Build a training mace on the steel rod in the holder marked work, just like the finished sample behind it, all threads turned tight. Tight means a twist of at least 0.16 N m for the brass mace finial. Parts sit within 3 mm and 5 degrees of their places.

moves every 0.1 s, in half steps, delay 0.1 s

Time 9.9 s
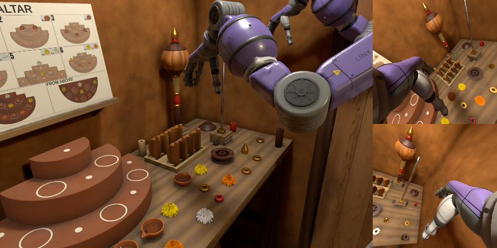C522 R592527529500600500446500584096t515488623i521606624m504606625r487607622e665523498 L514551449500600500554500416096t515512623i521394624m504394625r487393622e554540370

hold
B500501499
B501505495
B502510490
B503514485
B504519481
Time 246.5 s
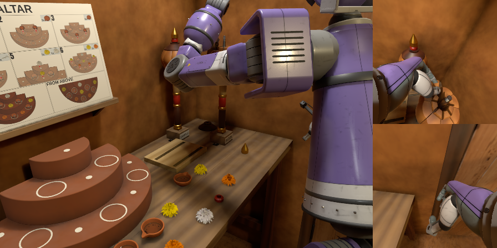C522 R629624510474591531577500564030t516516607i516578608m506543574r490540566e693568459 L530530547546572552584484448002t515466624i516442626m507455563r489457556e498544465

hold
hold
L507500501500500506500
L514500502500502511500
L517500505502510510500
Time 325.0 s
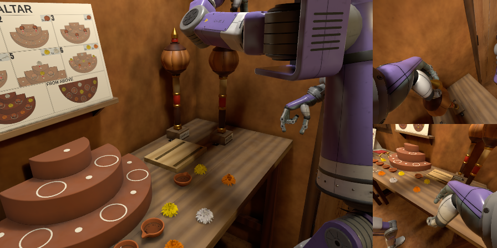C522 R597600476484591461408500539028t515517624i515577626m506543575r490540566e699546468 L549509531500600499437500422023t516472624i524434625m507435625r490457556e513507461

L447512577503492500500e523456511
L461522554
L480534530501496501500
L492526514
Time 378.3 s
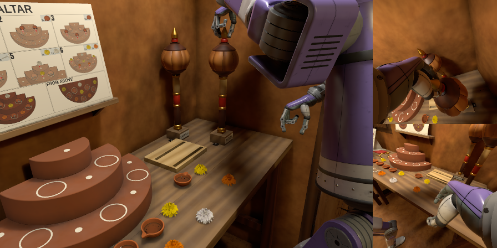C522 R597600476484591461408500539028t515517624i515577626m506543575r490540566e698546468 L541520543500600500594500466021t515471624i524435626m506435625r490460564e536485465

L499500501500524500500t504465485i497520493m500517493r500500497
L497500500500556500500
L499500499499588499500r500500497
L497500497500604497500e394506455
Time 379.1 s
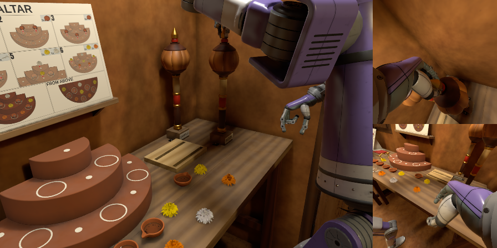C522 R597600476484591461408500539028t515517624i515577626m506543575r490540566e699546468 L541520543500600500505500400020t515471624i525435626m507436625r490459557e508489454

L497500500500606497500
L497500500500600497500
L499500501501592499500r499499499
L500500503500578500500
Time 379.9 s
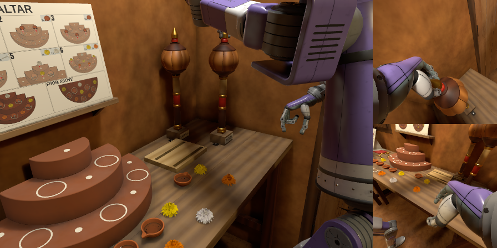C522 R597600476484591461408500539028t515517624i515577626m506543575r490540566e698546468 L541520543501600500424500435020t515471624i525435626m507436625r489457556e516495461

hold
hold
L500500500500490500500t502482494i498510497m499509497
L499500499500474500500t501500500i500501500m500501500
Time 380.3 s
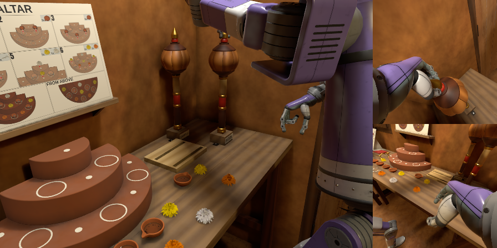C522 R597600476484591461408500539028t515517624i515577626m506543575r490540566e698546468 L541520544500600500425500434020t515471624i525435626m507436625r489457556e516495461

L499500499500442500500t501501500i500499500m500499500e451492468
L500500497500414500500t501501500i500498500m500498500
L503502497500400500500t501501500i500498500m500498500
L503500500500398500500t500502500i500497500m500498500
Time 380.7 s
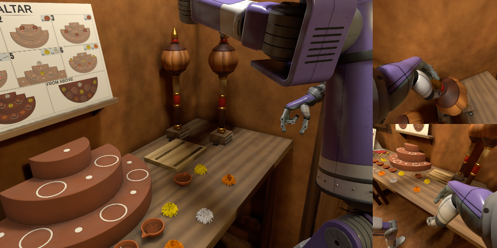C522 R597600476484591461408500539028t515517624i515577626m506543575r490540566e699546468 L540520543500600500463500407025t515473625i525433626m507433626r489457556e507493455

L504500501499392499500t500504499i499496499m500496499r500501504
L501500501501392499500t500502500i499498499r500501505e546456518
L501500501500390500500m500499500r501501505
L501498501500392500500i499501500m500501500r501501505
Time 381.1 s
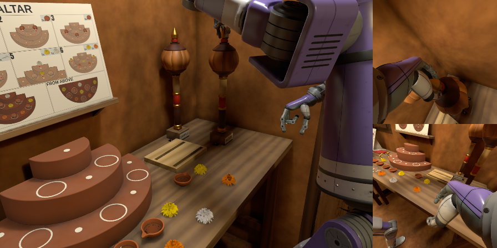C522 R597600476484591461408500539028t515517624i515577626m506543575r490540566e698546468 L541521543500600500538500408032t515477624i524430625m507429625r489458560e511486455

L504500501500388500500r500501505
L504500501499392501500r500501504e625498545
L503500500499424501500
L504498498499468501500t500499500
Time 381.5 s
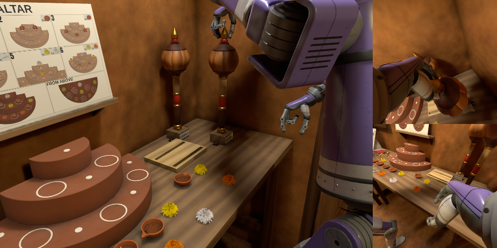C522 R597600476484591461408500539028t515517624i515577626m506543575r490540566e698546468 L541520544501600500592500460031t515476625i524431625m507431625r490460565e531483464

hold
hold
hold
hold
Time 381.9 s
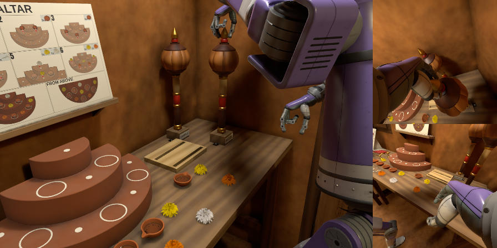C522 R596600476484591461408500539028t515517624i515577626m506543575r490540566e698546468 L541520543500600500594500467030t515476625i524431625m507431625r490460566e537483465

hold
L501502501
hold
hold
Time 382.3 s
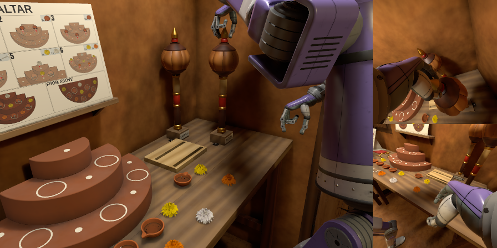C522 R597600476484591461408500539028t515517624i515577626m506543575r490540566e699546468 L541521544500600500594500467030t515476625i524431625m507431625r490460566e538484465

hold
Lt500495500i500504500m500504500
Lt500494500i500509500m500510500
Lt500494500i500510500m500507500
Lt500495499i500501500m500501499
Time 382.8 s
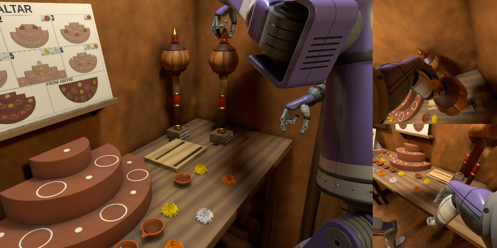C522 R597600476484591461408500539028t515517624i515577626m506543575r490540566e699546468 L541521544500600500594500467025t515473625i524434626m507433626r490460566e538484465

Lt502480494i499504498m499505497r500500498
Lt503468487i498510495m499512494r500500497
L500500500500504500500t504465484i497516493m499517492
L500498500500514500500t503467486i497517494r500500497
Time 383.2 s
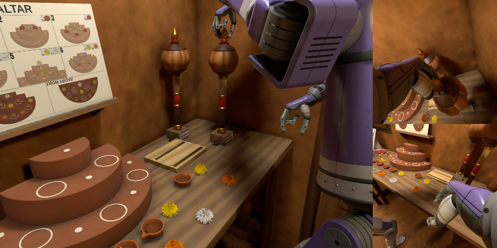C522 R597600476484591461408500539028t515517624i515577626m506543575r490540566e699546468 L541521544500600500594500467021t515470624i524434625m506434625r490460564e538484465

L500498500501536499500i497519494m500518492r500500497
L499498499501570499500
L497498497500598500500r500499497
L497500497500606500500e402508458
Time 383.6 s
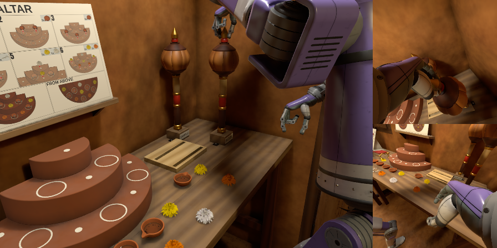C522 R597600476484591461408500539028t515517624i515577626m506543575r490540566e699546468 L541521544500600500576500435020t516470624i524435625m507434625r490460560e521483460

L499500499501608499500
L500500500500612497500r500499498
L497498500500610497500
L497498500501606499500e476536494
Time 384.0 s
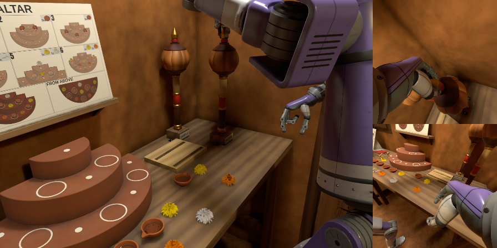C522 R597600476484591461408500539028t515517624i515577626m506543575r490540566e699546468 L541521543500600499517499401020t516470624i524435625m507434625r490458558e509487454

L499498501501604499500i497518494r500499499
L499498501501596499500
L500498503501588499500
L500498500501564499500
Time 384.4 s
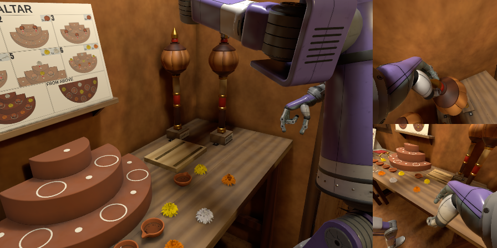C522 R597600476484591461408500539028t515517624i515577626m506543575r490540566e699546468 L541521543500600500446500416021t516470624i524435625m507434625r490457556e509494456

L501498499500528500500
hold
L500498500
hold
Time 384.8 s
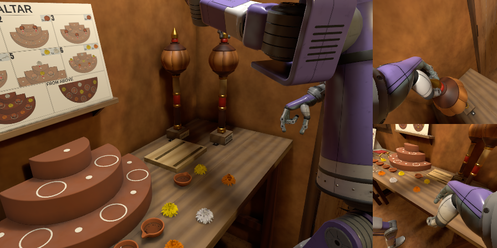C522 R597600476484591461408500539028t515517624i515577626m506543575r490540566e699546468 L541521543501600500424500435020t516470624i524435625m507434625r490457556e515495461

hold
L501498499500490500500t502473489i498514495m499514494
L500498500500474500500t501489497i499506498m500506498
L500498500500442500500t501500500i500499500m500499500
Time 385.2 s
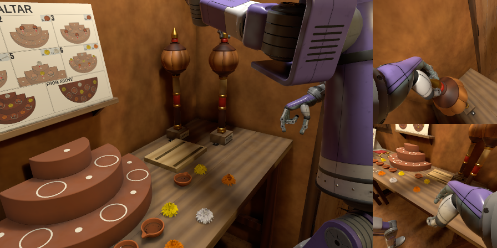C522 R597600476484591461408500539028t515517624i515577626m506543575r490540566e699546468 L541521544500600500426500433021t515470624i524435625m507434625r490457556e515495460

L501498499500412500500t501501500e449478461
L503500497500400500500t501501500i499498500m500498500
L501500499500398500500t501501500i499498500m500498500
L501500501501394499500t501503500i500496500m500497500
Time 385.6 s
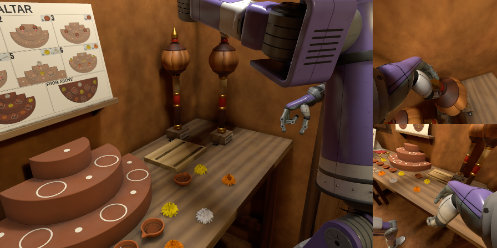C522 R596600476484591461408500539028t515517624i515577626m506543575r490540566e699546468 L541521543500600499472499404025t515473624i525433626m507432625r490457556e506491454

L501500501501390499500i500497500e546456515
L503500500500392500500t500503500i500499500m500500499r500501501
L503498503500390500500m500501500r500501505
L503504503497388500500r500501505
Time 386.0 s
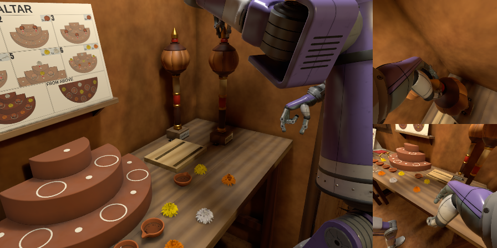C522 R597600476484591461408500538028t515517624i515577626m506543575r490540566e698546468 L541520543501600500556500417031t515476624i524430626m507430625r490458557e519482459

L501502501497394500500t500499500i500501500r500501505e623502547
L504502498499426501500t500499500r500501505
L503498497499466501500r500501504
Lr500501503
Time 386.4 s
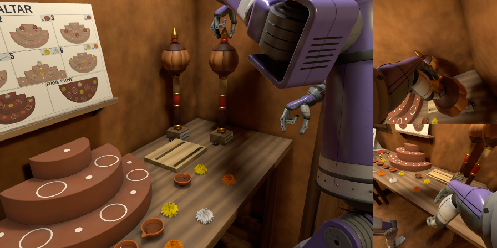C522 R597600476484591461408500539028t515517624i515577626m506543575r490540566e698546468 L541520544500600501593500463030t515476624i524431626m507430625r490459563e536483465

L500502497500500500500
hold
hold
Lt500498500i500502500m499502500
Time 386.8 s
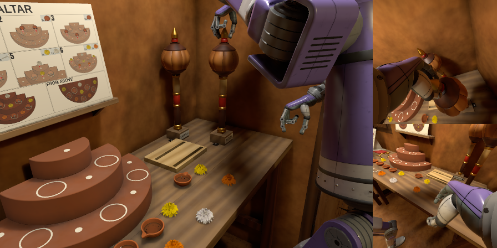C522 R597600476484591461408500539028t515517624i515577626m506543575r490540566e698546468 L541521543500600500594500466030t515475624i524431626m507430625r490460566e537483465

Lt500493500i500506500m499508500
Lt500495500m500510500
Lt499500500i500506500m500500499
Lt501488496i499505498m500504497r500500499
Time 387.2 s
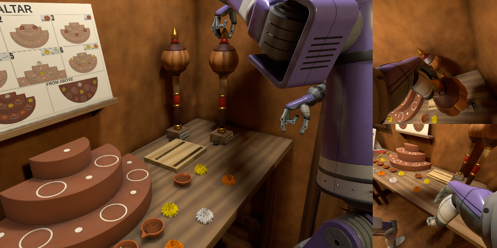C522 R597600476484591461408500539028t515517624i515577626m506543575r490540566e698546468 L541521543500600500594500466024t515473625i524434626m506434626r490460566e537483465

Lt502474491i498510496m499510495r500500497
Lt503469489i498512496m499513495
L500500500500508500500t502476491i498512496m500512495r500500497
L500500500500522500500t502477492r500500497
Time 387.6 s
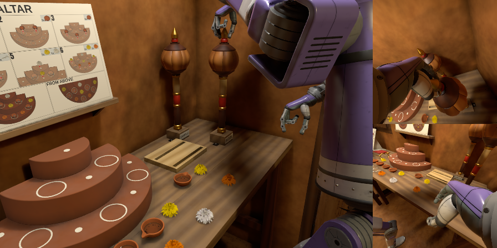C522 R597600476484591461408500539028t515517624i515577626m506543575r490540566e698546468 L541521544500600500594500466021t516471624i524435625m506434625r490460563e537483465

L499500501500554500500e430502481
L497500500500586500500r500500497
L497500497499604499500t502475491i498513496m499513495r500499497
L497500497500608497500t502471489i498514496m499514495
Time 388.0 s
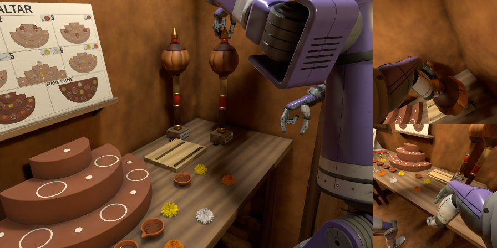C522 R597600476484591461408500539028t515517624i515577626m506543575r490540566e699546468 L541521544500600500576500435021t516471624i524435625m507434625r490460560e524483461

L500500500501608499500t502468487i497516495m499516494r500499498
L500500500501608499500t503467486i497517494m499517493r500499498e444536475
L497500500501606499500
L496500502501606499500r500499499
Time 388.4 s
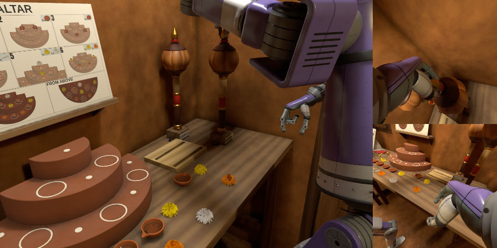C522 R597600476484591461408500539028t515517624i515577626m506543575r490540566e699546468 L541521543500600500507500400021t516471624i524435625m506435625r490458557e508489454

L497500503501602499500
L499500501500592500500
L500500500500578500500
L500500500500544500500
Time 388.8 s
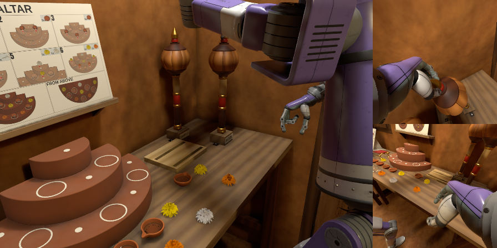C522 R597600476484591461408500539028t515517624i515577626m506543575r490540566e699546468 L541521544500600500439500421020t516470624i524435625m505435625r490458556e510496458

L500500500500516500500
hold
hold
hold
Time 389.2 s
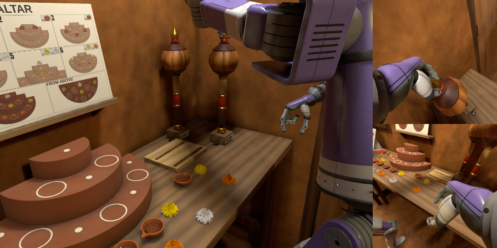C522 R597600476484591461408500539028t515517624i515577626m506543575r490540566e699546468 L541521543501600500424501435020t516470624i524435625m505435625r490458556e516496461

hold
L499498499
hold
Lt502467486m500516493r500499500
hold
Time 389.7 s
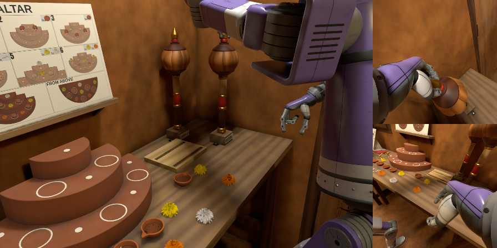C522 R597600476484591461408500539028t515517624i515577626m506543575r490540566e699546468 L541521543501600500424500435020t516470624i524435625m505435625r490457556e515496461

hold
hold
L499498499500490500500t501481494i498510497m500509497
L499498499500472500500t500498500i500501500m500501500e470496483
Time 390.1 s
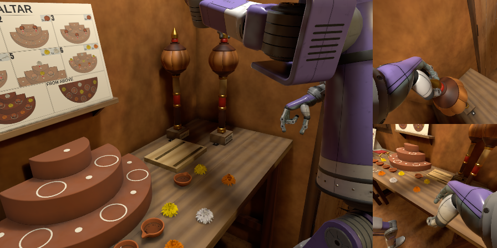C522 R597600476484591461408500539028t515517624i515577626m506543575r490540566e699546468 L541521543501600500425500434020t516470624i524435625m505435625r490457556e515496461

L499498499500442500500t500501500i500499500m500499500
L500500497500414500500t501501500i500498500m500499500
L501500499500396500500t501501500i500498500m500498500
L503500500500392500500t501502500i500498500e497456483
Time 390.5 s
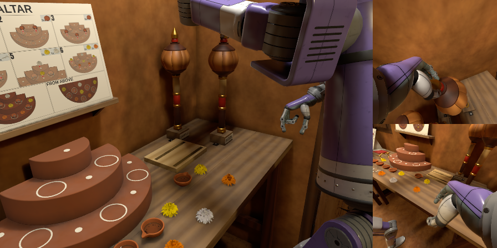C522 R597600476484591461408500539028t515517624i515577626m506543575r490540566e699546468 L540521543500600500463500407025t515473624i525433626m505432626r490457556e507495455

L504500501501390499500t501503499i500497499m500497499
L504500501501390499500m500499499
L501498501499390499500t500501500
L501498501499390499500t500501500i499500500r500502504e589474540
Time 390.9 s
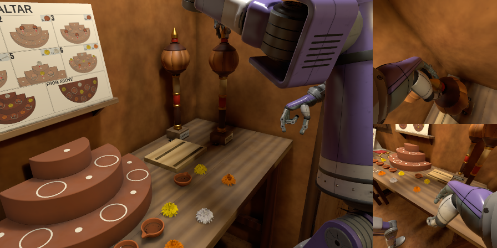C522 R597600476484591461408500539028t515517624i515577626m506543575r490540566e699546468 L541521543500600500541500409031t516476624i525430625m505430625r490457556e511486455

L503500503500390500500m501501501r500501505
L504500501499396501500r500501505
L504502498499430501500m501500500r500501505
L503502497499472501500t500499501
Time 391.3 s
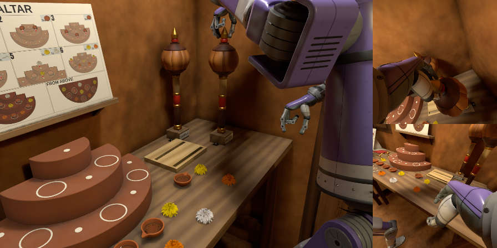C522 R597600476484591461408500539028t515517624i515577626m506543575r490540566e698546468 L541520544501600501592500461031t515476624i524430625m506431626r490458561e531484464

Lr500501503
Li500501500r500501502
L503500500
hold
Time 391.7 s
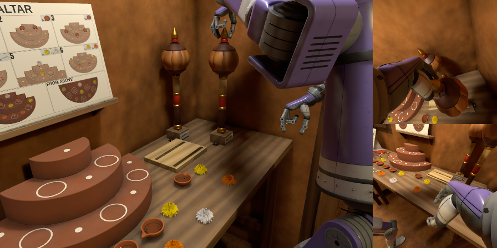C522 R596600476484591461408500539028t515517624i515577626m506543575r490540566e698546468 L541521543500600500594500467030t515476625i524431625m506431625r490460565e536484465

Lt500494499i500503500m500505500r500500501
L501500501i500509500m500510500
L503500503499504499500i500510500m500507500
L503502503499516499500t500494499i499500500m500501499
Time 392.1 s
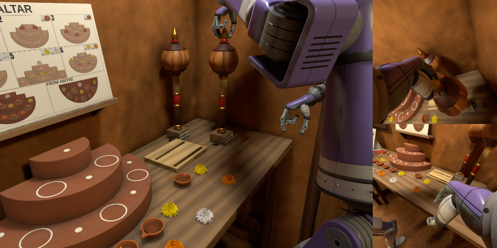C522 R597600476484591461408500539028t515517624i515577626m506543575r490540566e699546468 L541520544500600500594500466024t515474625i524435625m506435626r490460566e537484465

L501502501500538500500t501479494i498503498m500505496r500500498
L500502500500574500500t503467488i498509496m499511494r500500497e410488465
L499500499501598499500t503467486i498515495m499516493r500500497
L497500497500610497500t503468486i498517494m499518493r500500497
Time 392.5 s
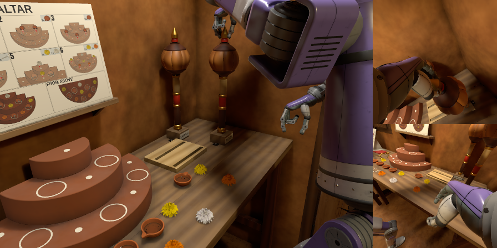C522 R597600476484591461408500539028t515517624i515577626m506543575r490540566e699546468 L542521544500600499575500433021t516470624i524433625m506434625r490460564e528483462

L499500499500608497500i498518494r500500497
L499500501501610499500t501468486r500500497e434532471
L499500501501610499500t497468486r500500497
L497500500501608499500t494468486m501513494r500499497
